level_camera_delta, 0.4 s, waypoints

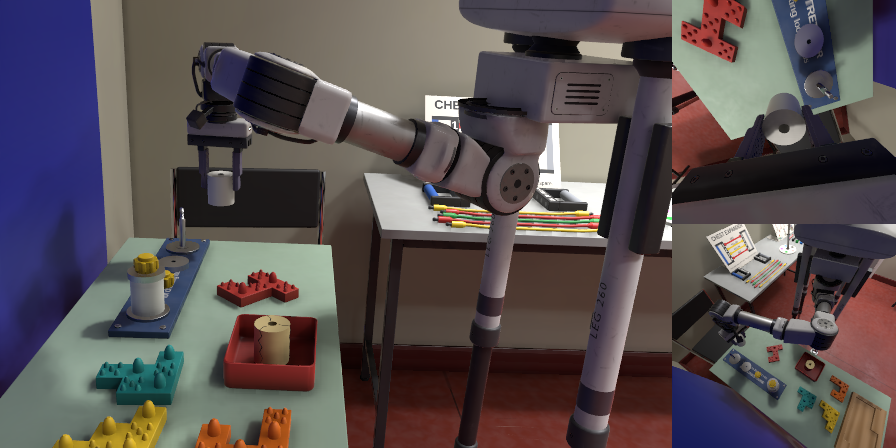R -202 320 1154, 1 100 1, -100 1 9, 49. Base. Camera 477, 2 32 95, 100 -5 0

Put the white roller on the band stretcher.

R422513514500477501490 B500500500
